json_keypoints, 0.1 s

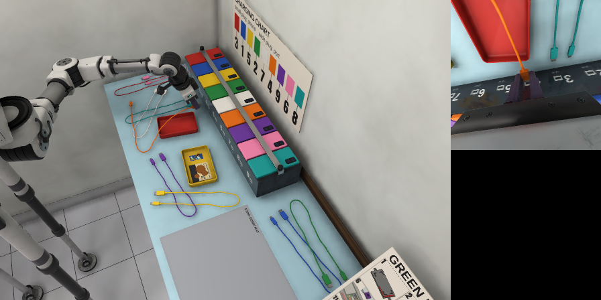R 809 79 870, 32 -6 -94, 15 99 -2, 15. Base. Camera 372 -816 1799, 34 53 -78, 84 -55 -1
{"arm": {"points": [770.0, 86.9, 983.4, 806.1, 62.1, 870.3, 811.4, 96.6, 869.8]}, "base": [0.0, 0.0, 0.000]}

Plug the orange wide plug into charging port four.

{"arm": {"points": [782.4, 86.0, 965.1, 819.6, 67.1, 852.2, 823.3, 87.1, 851.9]}, "base": [-0.1, -0.1, 0.000]}
